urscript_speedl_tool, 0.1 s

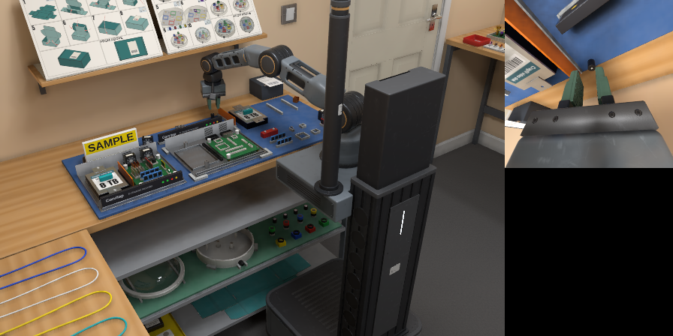R -183 870 1938, -5 99 10, -97 -2 -24, 23. Base. Camera 1810, -1 52 85, 100 2 0

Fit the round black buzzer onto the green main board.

speedl(in_tool([-0.028, 0.013, 0.033, 0.04, 0.30, -0.12]), a=5)
rq_move(191)
set_base([0.000, 0.000, 0.00])
